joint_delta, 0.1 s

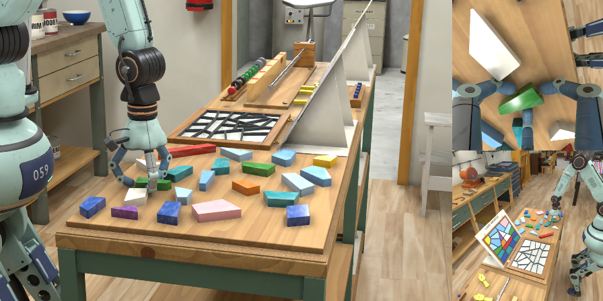R joints 14 28 126 6 19 -145, 362 -96 14, 0 0 -100, -59 81 0, 44, tips 0 -30 133, 26 15 132, -26 15 132. Torso joints 289. Base. Camera 855 -1368 519, -23 93 -30, 97 25 0

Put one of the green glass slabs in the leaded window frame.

R500504500501497500501t500499500i500500500m500500500
